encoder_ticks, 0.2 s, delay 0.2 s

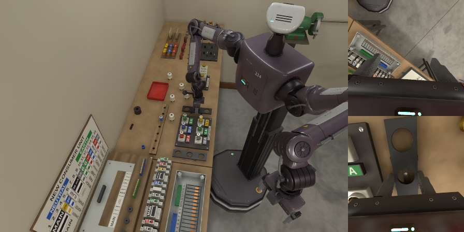R joints 67 80 -125 120 -36 -29 -27, 226 -323 22, 0 0 -100, -59 -81 0, 49. L joints -3 139 -3 97 -74 48 104, 403 480 471, 0 0 -100, 0 100 0, 110. Torso joints 924. Base. Camera 771 594 1249, -24 -59 -77, -90 43 -5
2806,2953,622,3413,1633,1715,1739,49,2009,3630,2010,3147,1204,2590,3227,110,924,0,0,2048

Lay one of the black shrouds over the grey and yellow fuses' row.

2837,2996,641,3462,1572,1713,1682,39,2010,3630,2009,3147,1204,2590,3226,110,924,0,0,2048
